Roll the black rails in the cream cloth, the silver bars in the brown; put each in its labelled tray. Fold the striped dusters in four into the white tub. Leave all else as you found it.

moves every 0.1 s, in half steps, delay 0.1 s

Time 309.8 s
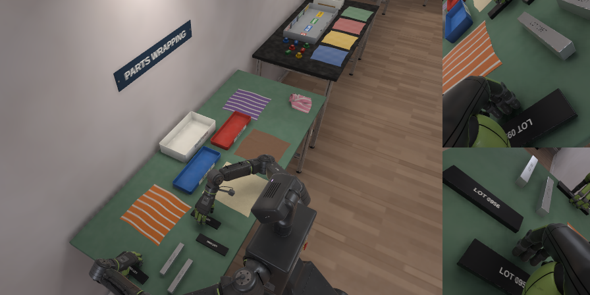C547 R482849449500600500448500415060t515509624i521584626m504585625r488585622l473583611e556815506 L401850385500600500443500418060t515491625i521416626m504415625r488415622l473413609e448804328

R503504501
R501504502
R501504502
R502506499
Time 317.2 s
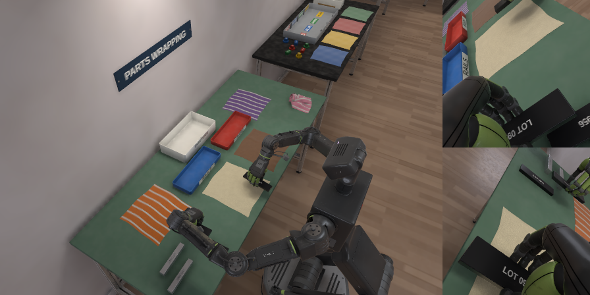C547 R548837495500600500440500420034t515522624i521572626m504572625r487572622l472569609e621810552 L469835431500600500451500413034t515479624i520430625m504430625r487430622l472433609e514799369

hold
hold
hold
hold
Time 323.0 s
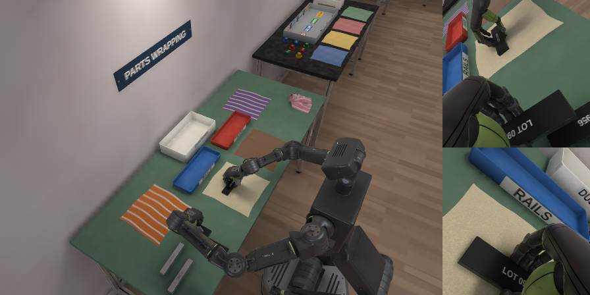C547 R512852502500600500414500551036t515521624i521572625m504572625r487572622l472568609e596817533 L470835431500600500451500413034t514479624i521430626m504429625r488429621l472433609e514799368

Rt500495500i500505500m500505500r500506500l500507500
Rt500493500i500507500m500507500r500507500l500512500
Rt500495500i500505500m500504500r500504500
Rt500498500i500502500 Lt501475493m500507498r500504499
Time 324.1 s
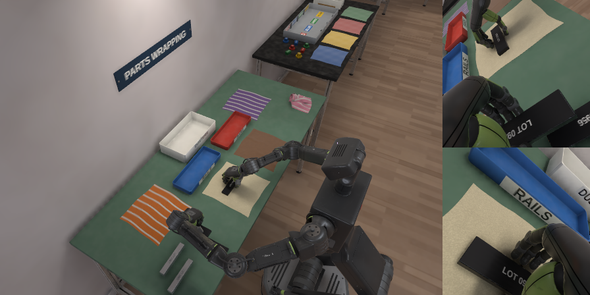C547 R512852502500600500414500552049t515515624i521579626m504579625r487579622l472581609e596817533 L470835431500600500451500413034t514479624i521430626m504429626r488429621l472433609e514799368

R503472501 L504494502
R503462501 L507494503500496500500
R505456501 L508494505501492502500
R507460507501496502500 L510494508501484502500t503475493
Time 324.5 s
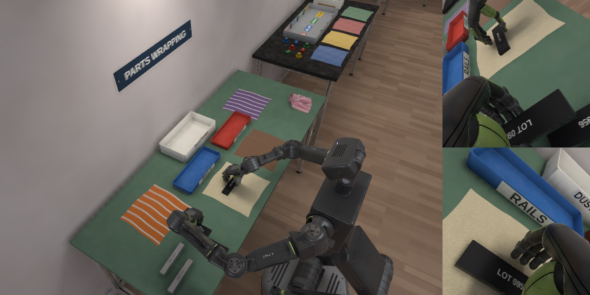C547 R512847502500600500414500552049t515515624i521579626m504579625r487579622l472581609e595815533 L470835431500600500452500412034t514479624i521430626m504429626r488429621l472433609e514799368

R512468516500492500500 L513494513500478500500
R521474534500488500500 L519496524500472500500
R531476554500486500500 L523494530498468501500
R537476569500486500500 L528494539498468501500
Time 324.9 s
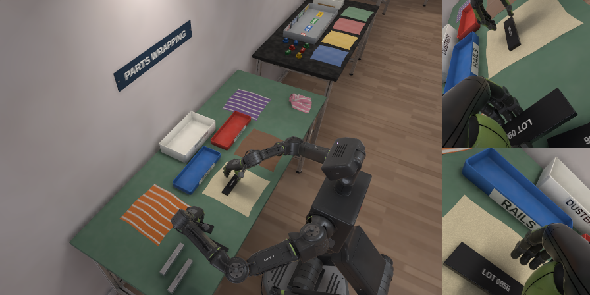C547 R514840506500600500412500547049t515515624i521579626m504579625r487579622l472581609e598812537 L472835434500600500467500406034t515479624i521430626m504429626r488429621l472433609e515801363

R541478575500486500500e560484548 L533492546500466500500
R543482579500488500500e566484546 L537494550503466501500
R542484580500488500500e567486541 L538494551503468501500
R538488573500486500500 L537494553500468500500
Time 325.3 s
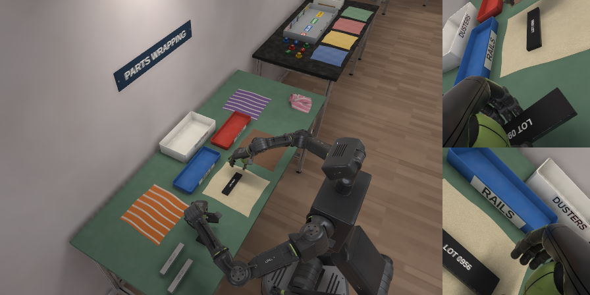C547 R523835522500600501407499537049t515515624i521579626m504579625r487579622l472581609e611809547 L479834444500600500492500400034t515479624i521430626m504429626r488429621l472433609e517802361

R534492564498486501500 L535494554500466500500
R527496552498488501500 L534496552500466500500
R522496543500490500500 L533498550501466502500
R520496540500492500500 L531498551501466502500e491500531
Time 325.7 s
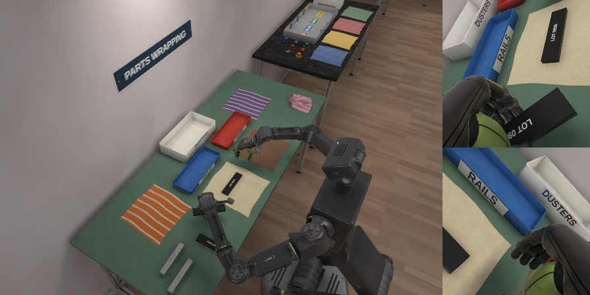C547 R530834536499600500404499527049t515515624i521579626m504579625r487579622l472581609e623807553 L486834455500600500517500402034t515479624i521430626m504429626r488429621l472433609e516803363

R518498538500492500500 L532498553500466500500e489498540
R517498536500492500500 L532498556500466500500
R516498535500492500500 L533500557500466500500
R516498530500492500500 L534502559500466500500
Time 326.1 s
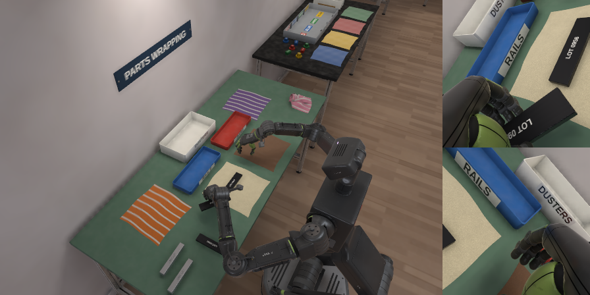C547 R533834545499600500402499521049t515515624i521579626m504579625r487579622l472581609e629806555 L493834467500600500542500409034t515479624i521430626m504429626r488429621l472433609e514803371

R513498525500490500500 L534502559501468502500
R510498520500490500500 L534502559501468502500
R507496512500492500500 L534504559500466500500
L534506559500468500500
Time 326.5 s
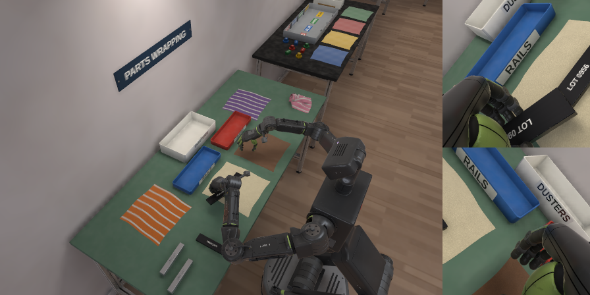C547 R536834551500600500401500513049t515515624i521579626m504579625r487579622l472581609e633805556 L501836483500600500566500425034t515479624i521430626m504429626r488429621l472433609e513806391

R503498501500496500500 L534512559500472500500
L533520562500474500500e516506579
L532526560500474500500
R501496497 L525520545501480502500
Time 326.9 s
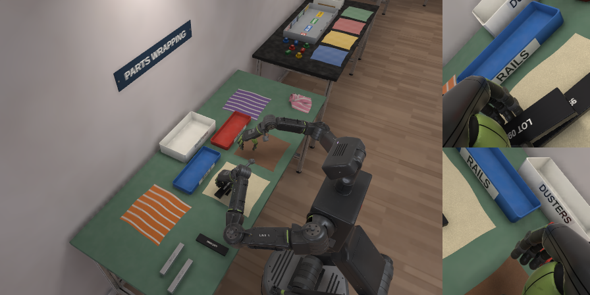C547 R536834552500600500401500511049t515515624i521579626m504579625r487579622l472581609e633805556 L507839495500600499579499439034t515479624i521430626m504429626r488429621l472433609e515807404

L518512529501488502500
L509504511t501475494i500515496m500508497
hold
hold
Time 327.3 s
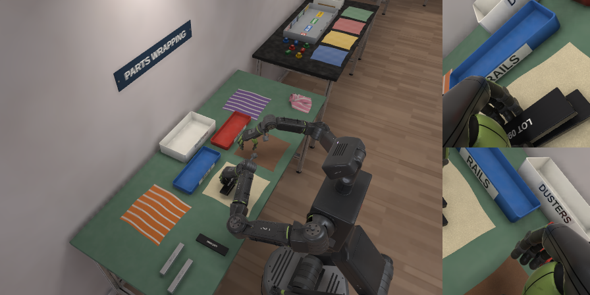C547 R536834552500600500401500511049t515515624i521579626m504579625r487579622l472581609e633805556 L511843502500600500585500448034t515479624i521430626m504429626r488430621l472433609e519809414

hold
hold
hold
L498498497
R500498496
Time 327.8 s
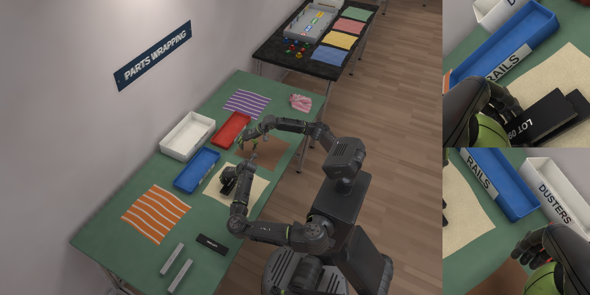C547 R536834552500600500401500511049t515515624i521579626m504579625r487579622l472581609e633805556 L511843502500600500585500448034t515479625i521430626m504429625r488430621l472433609e519809414

hold
hold
R502496496
L504498502
L507502507
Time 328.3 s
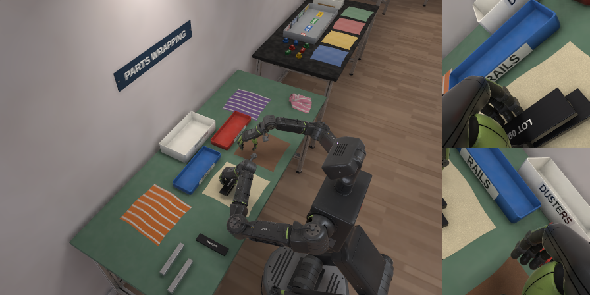C547 R536834552500600500401500511049t515515624i521579626m504579625r487579622l472581609e633805556 L511843502500600500585500448034t515479625i521430626m504429625r488430621l472433609e519809414

L510506513500502500500
L513506513
L512504512502502499500
L507502507502502499500
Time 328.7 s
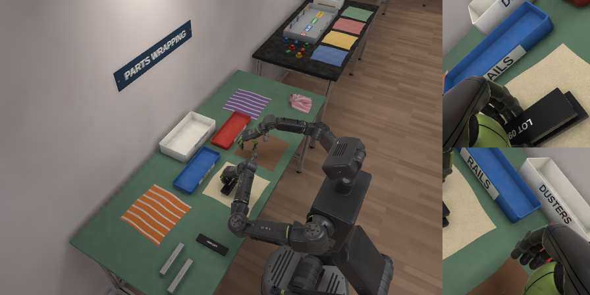C547 R536834552500600500401500511049t515515624i521579626m504579625r487579622l472581609e633805556 L512845505500600500585500447034t515479625i521430626m504429625r488430621l472433609e520810416

hold
hold
hold
L501498497t500475493r499502500
L501500497
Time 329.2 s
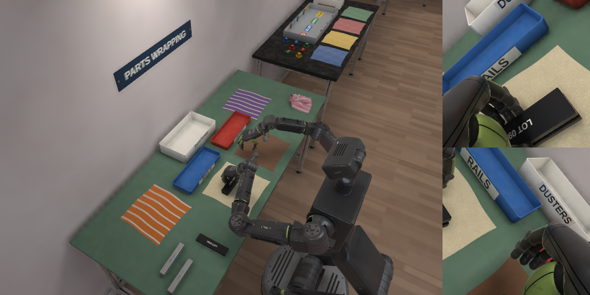C547 R536834552500600500401500511049t515515624i521579626m504579625r487579622l472581609e633805556 L513846506500600500584500446034t515479625i521430626m504429625r488430621l472433609e520810417

L501502497
L501502497
L501502497
L502502499
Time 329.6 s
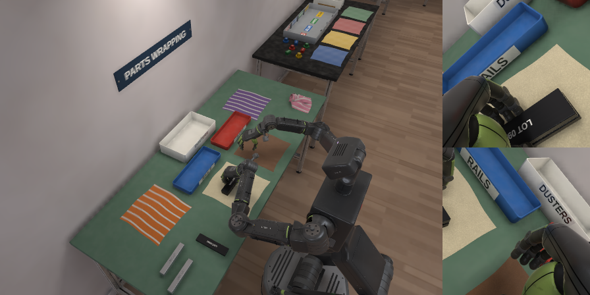C547 R536834552500600500401500511049t515515624i521579626m504579625r487579622l472581609e633805556 L513847506500600500584500446034t515479624i521430626m504429625r487429621l472433609e521811417

L502502499
L501496497
hold
hold
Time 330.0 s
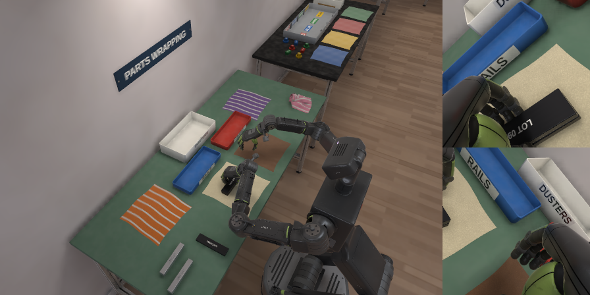C547 R536834552500600500401500511049t515515624i521579626m504579625r487579622l472581609e633805556 L513847506500600500584500446034t515479624i521430626m504429625r487429621l472433609e521811417

hold
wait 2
L501498497t501480495i499512497m500506498
Lt500492499i500505499m500502499r500501500
Lt500501500i500499500m500499500r500499500l500499500
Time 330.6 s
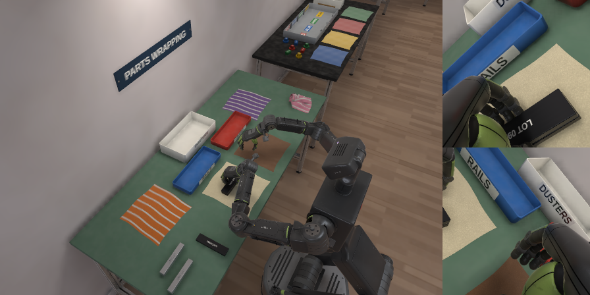C547 R536834552500600500401500511049t515515624i521579626m504579625r487579622l472581609e633805556 L513847507500600500584500446035t515479624i521430626m504429625r487429621l472433609e521811417

Lt500503500i500497500m500497500r500497500l500497500
Lt500504500i500495500m500495500r500495500l500494500
Lt500513500i500485500m500486500r500486500l500483500
Lt500510500i500488500m500489500r500489500
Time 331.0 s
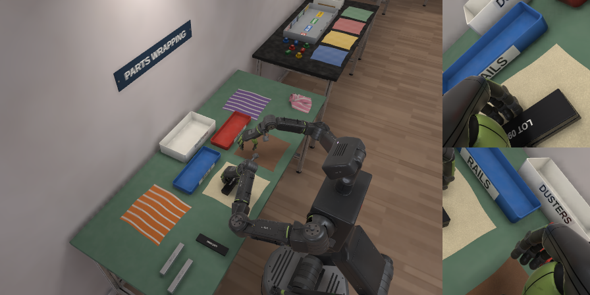C547 R536834552500600500401500511049t515515624i521579626m504579625r487579622l472581609e633805556 L513847506500600500584500446047t515485625i521423626m504423625r487423622l472426610e521811417

Lt500506500
Ll500496500
Ll500497500
Li500501500
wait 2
L501484497
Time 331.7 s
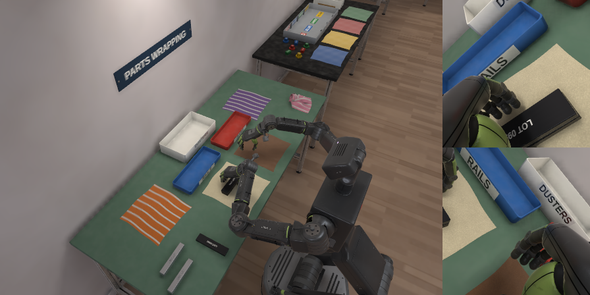C547 R536834552500600500401500511049t515515624i521579626m504579625r487579622l472581609e633805556 L513847506500600500584500446061t515491625i521416626m504416625r487416621l472413609e521811417

L501468497
L501458497
L500458493498504501500
L497468483498514501500
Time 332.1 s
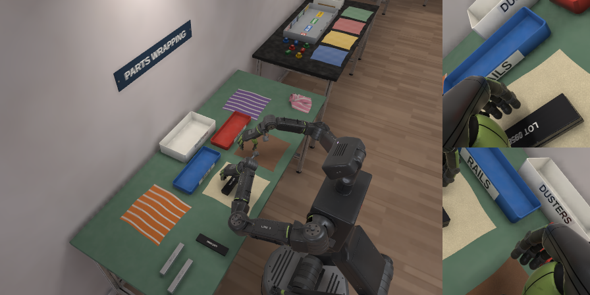C547 R536834552500600500401500511049t515515624i521579626m504579625r487579622l472581609e633805556 L513842506500600500584500446061t515491625i521416626m504416625r487416621l472413609e520808417

L493478469500526500500
L485482448502532499500
L480486428500532500500
L476488414500532500500e478494399
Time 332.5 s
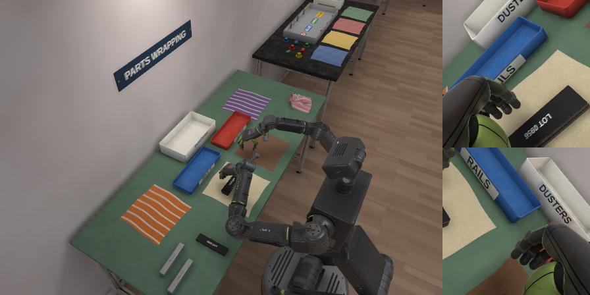C547 R536834552500600500401500511049t515515624i521579626m504579625r487579622l472581609e633805556 L511836500500600500574500432061t515491625i521416626m504416625r487416621l472413609e516807409

L475490405500534500500
L473490402500534500500
L473494402499532498500
L475494410499532498500
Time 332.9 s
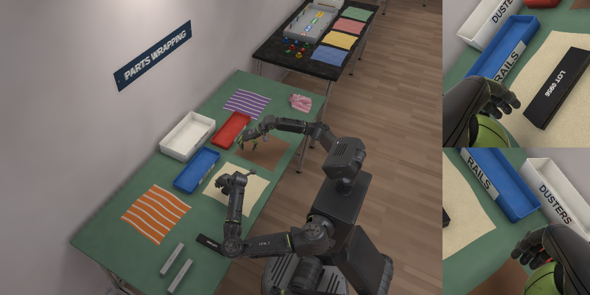C547 R536834552500600500401500511049t515515624i521579626m504579625r487579622l472581609e633805556 L506834480499600500554501416061t515491625i521416626m504415625r487416621l472413609e513806385

L479496416499532498500
L480498421500532500500
L480500421500534500500
L482502420499534498500
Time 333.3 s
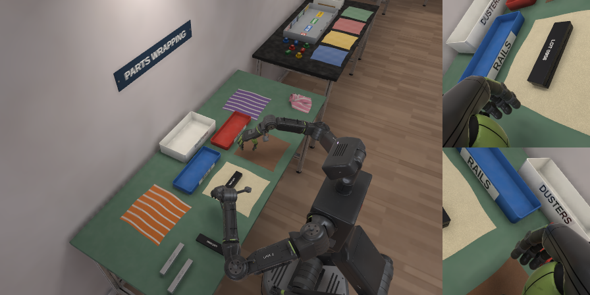C547 R536834552500600500401500511049t515515624i521579626m504579625r487579622l472581609e633805556 L500834461499600500532500405061t515491625i521416626m504415625r487416621l472413609e516804364

L480504418499532498500
L481504418500532500500
L483506422500534500500
L482506424499534498500
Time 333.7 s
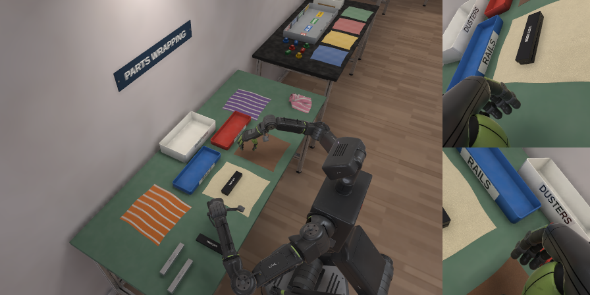C547 R536834551500600500401500511049t515515624i521579626m504579625r487579622l472581609e633805556 L496835444500600500507500400061t515491625i521416626m504415625r487416621l472413609e521801350

L484508428499534498500
L485510434500534500500
L487512440500534500500
L489512448498532501500
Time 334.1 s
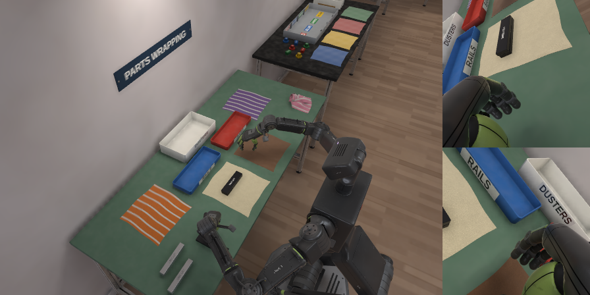C547 R536834551500600500401500511049t515515624i521579626m504579625r487579622l472581609e633805556 L492837428500600501482501402061t515491625i521416626m504415625r487416621l472413609e526800343

L489514455498532501500
L491522466500528500500
L493530474499522498500
L498528482497516499500e495504508
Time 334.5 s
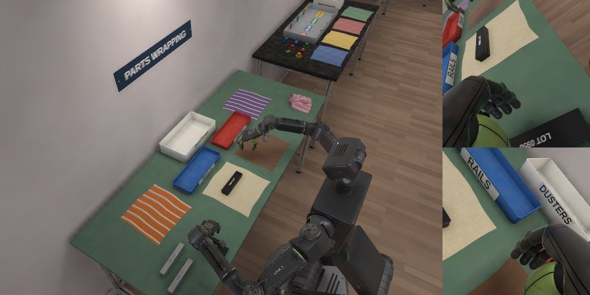C547 R536834551500600500401500511049t515515624i521579626m504579625r487579622l472581609e633805556 L489841418500600501459501409061t515491625i521416626m504415625r487416621l472413609e526800342

L499520491498512501500e496500505
L500510496
L502502499
hold
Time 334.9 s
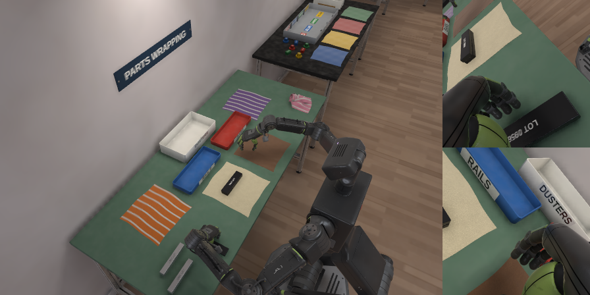C547 R536834551500600500401500511049t515515624i521579626m504579625r487579622l472581609e633805556 L488846415500600500451500413061t515491625i521416626m504415625r487416621l472413609e526801343

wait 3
L503498501
L504498502
hold
hold
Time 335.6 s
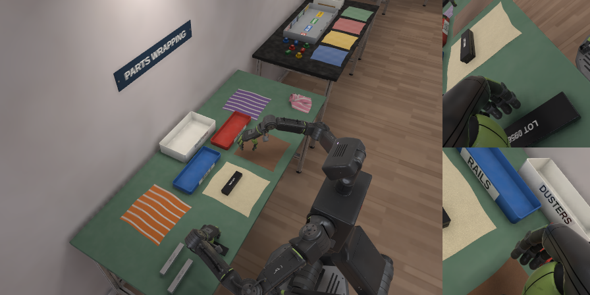C547 R536834551500600500401500511049t515515624i521579626m504579625r487579622l472581609e633805556 L489846415500600500451500413061t515491625i521416626m504415625r487416621l472413609e526801343

hold
L502498499
L505502497
L504506495
L504506495
L503506498
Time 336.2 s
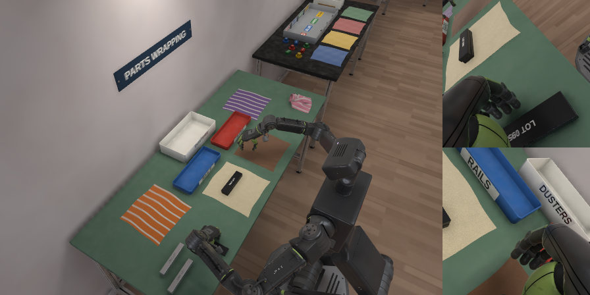C547 R536834551500600500401500511049t515515624i521579626m504579625r487579622l472581609e633805556 L489847415500600500451500413061t515491625i521416626m504415625r487416621l472413609e526801342

L503506501
L503506501
L502506499
L502504499
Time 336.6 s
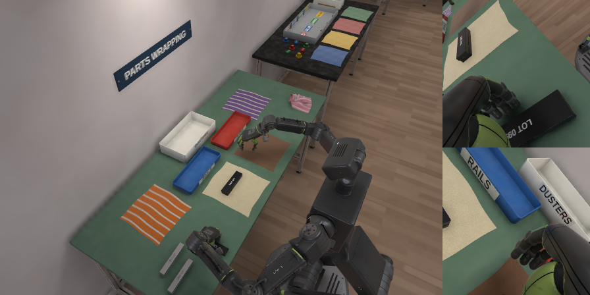C547 R536834551500600500401500511049t515515624i521579626m504579625r487579622l472581609e633805556 L489850415500600500451500413061t515491625i521416626m504415625r487416621l472413609e526802342

L502504499
L503504501
L503504501
L502498499
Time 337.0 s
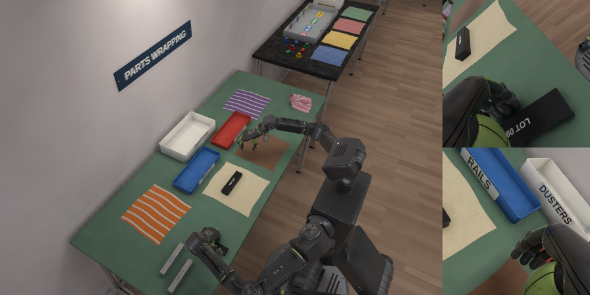C547 R536834551500600500401500511049t515515624i521579626m504579625r487579622l472581609e633805556 L489850415500600500451500413060t515491625i521416626m504416625r487416621l472413609e526802342

Li500499500
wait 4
L503498501t500496499i500504499m500505500r501505500l500505500
Lt500496500i500504500
Lt500496500i500505500m500505500r500505500l500504500
Lt500495500i500505500m500505500r500505500l500504500
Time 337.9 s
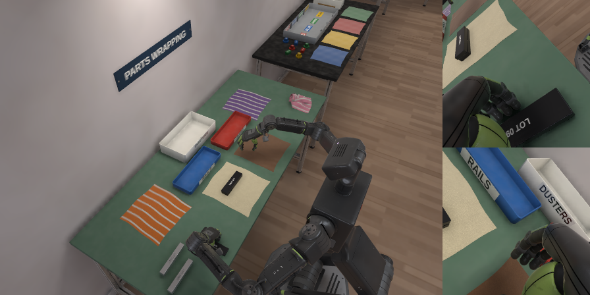C547 R536834551500600500401500511049t515515624i521579626m504579625r487579622l472581609e633805556 L489850415500600500451500413055t515489624i521419625m504419625r488419621l472417609e526802342

Li500505500m500505500r500505500l500505500
Lt500496500i500505500m500505500r500505500
Lt500496500i500505500m500505500r500505500l500504500
Lt500496500i500505500m500505500r500505500l500505500
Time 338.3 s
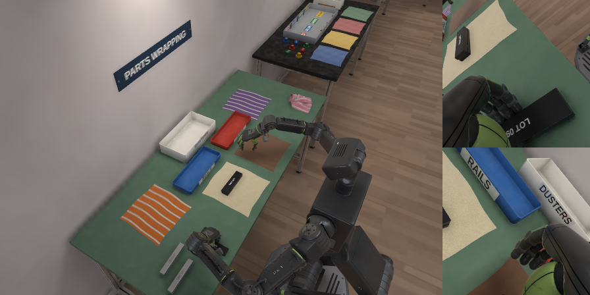C547 R536834551500600500401500511049t515515624i521579626m504579625r487579622l472581609e633805556 L489850415500600500451500413045t515484624i521424625m504425625r488425622l472422609e526802342

Lt500496500i500505500m500505500r500505500
Lt500496500i500505500m500505500r500505500l500505500
Lt500501500i500505500m500499500r500499500l500505500
Lt501492499i500503499m500501499r500501500l500505500
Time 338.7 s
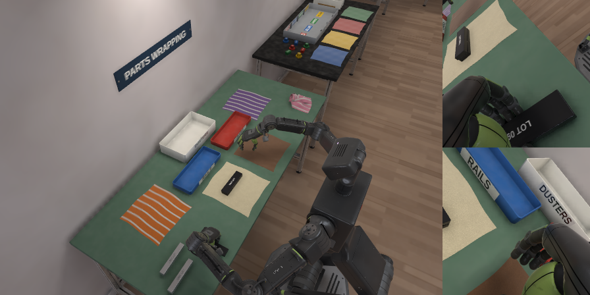C547 R536834551500600500401500511049t515515624i521579626m504579625r487579622l472581609e633805556 L489850415500600500451500413037t515482625i521429626m504429626r487430622l472428609e526802342

Lt501482496i500507498m500504498r500502499
Lt502472493i499512497m500507498r500504499
Li499513497
Lt502474493i499514496m500508498l500501500
